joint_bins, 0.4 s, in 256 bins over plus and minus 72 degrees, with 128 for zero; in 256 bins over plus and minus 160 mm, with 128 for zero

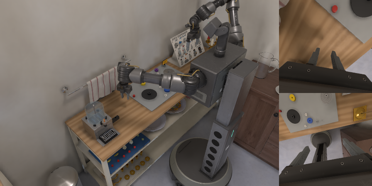R joints 150 29 -121 132 -56 38 -169, 372 -201 1176, 0 0 -100, 0 -100 0, 110. L joints 95 35 -121 81 -63 9 -110, 578 340 868, 0 0 -100, -92 -39 0, 38. Torso joints 754. Base. Camera -489 1159 2094, 55 -50 -66, -70 -72 -4

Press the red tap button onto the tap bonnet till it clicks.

128 128 128 128 128 128 128 255 117 105 127 105 133 132 122 89 128 128 128 128
